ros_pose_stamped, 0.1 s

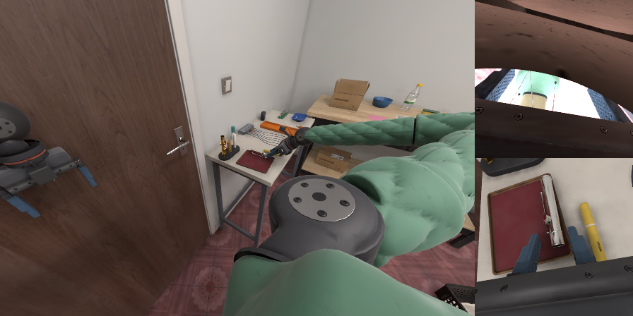R 350 -780 47, 70 2 -71, 3 -100 -1, 42. L 638 -54 221, 0 0 -100, 0 -100 0, 110. Camera 105 -78 555, 44 -66 -60, -83 -56 0
right_pose: {position: {x: 0.3505, y: -0.7801, z: 0.0467}, orientation: {x: -0.926, y: -0.011, z: -0.378, w: 0.009}}
right_gripper: {position: 0.0421}
left_pose: {position: {x: 0.6385, y: -0.0535, z: 0.2206}, orientation: {x: -1.000, y: 0.000, z: 0.001, w: 0.001}}
left_gripper: {position: 0.1100}

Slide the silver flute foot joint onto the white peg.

right_pose: {position: {x: 0.3519, y: -0.7820, z: 0.0307}, orientation: {x: -0.925, y: -0.012, z: -0.380, w: 0.004}}
left_pose: {position: {x: 0.6388, y: -0.0538, z: 0.2204}, orientation: {x: -1.000, y: 0.000, z: 0.001, w: 0.001}}
